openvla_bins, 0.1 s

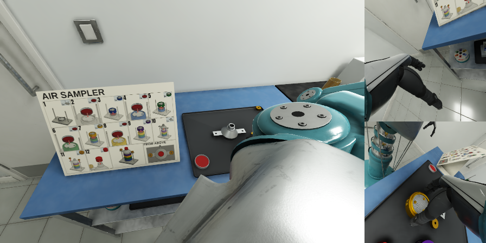R 316 95 565, 0 70 72, -99 11 -11, 86, tips 15 -4 125, 21 97 126, 4 97 126. L -353 368 296, 5 72 69, 79 39 -46, 96, tips 15 12 123, 21 -106 124, 4 -106 125. Base. Head -53 46. Camera 1361, 0 -70 -72

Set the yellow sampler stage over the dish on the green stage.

127 129 130 128 128 128 229 128 128 128 128 128 128 128 128 128 128 128 128 128 128 128 255 128 128 128 128 128 128 128 128 128 128 128 128 128 128
